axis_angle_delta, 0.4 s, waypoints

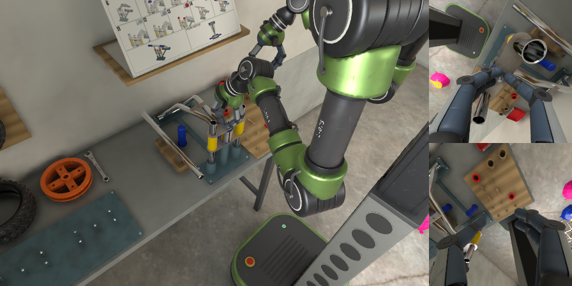R 455 -127 304, 0 0 -100, -54 -84 0, 48, tips 0 -33 145, 12 32 146, -12 32 146. L 396 121 230, -1 -1 -100, 93 36 -1, 8, tips 0 15 145, 12 -4 145, -12 -15 147. Base. Camera -62 656 960, 44 -46 -77, -69 -72 4

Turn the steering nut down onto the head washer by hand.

right position: 0.0 0.0 0.0; gripper: 4.8; thumb: 0.0 0.0 0.0; index: 0.0 0.0 0.0; middle: 0.0 0.0 0.0
left position: 0.1 0.1 0.0; rotation: 0.03 -0.01 1.00 41.7; gripper: 0.0; thumb: 0.0 -1.0 -0.4; index: 0.0 0.5 -0.2; middle: 0.0 1.0 -0.3
base: 0.0 0.0 0.0
